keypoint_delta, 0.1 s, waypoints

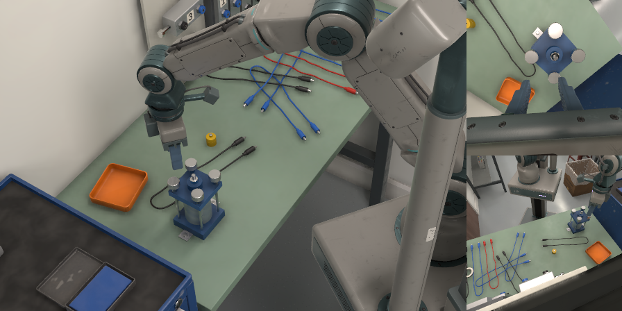R -172 1139 1047, 1 100 -1, 26 -1 -97, 42. Base. Camera 1336, -4 74 67, 100 5 0

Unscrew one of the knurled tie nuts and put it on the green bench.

R494528481512500501488500497
